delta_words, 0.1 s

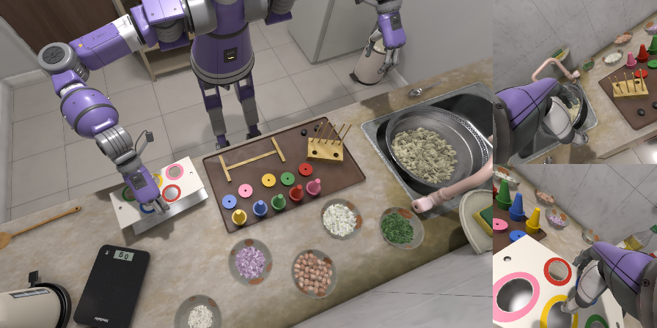R -282 743 248, 1 100 -1, 49 -1 -87, 70, tips 15 2 125, 24 87 125, 6 87 125, -10 43 56. L 404 588 649, 0 100 0, -40 0 92, 60, tips 15 -9 124, 24 -85 126, 6 -85 125, -10 -40 66. Base. Camera 855, -2 90 44, 100 2 0

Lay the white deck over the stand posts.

R down 5 close 15t501516500i499491500m500492499r500500500 L right 0 open 1t500500500i500501500m501500500r500500500 B500500500
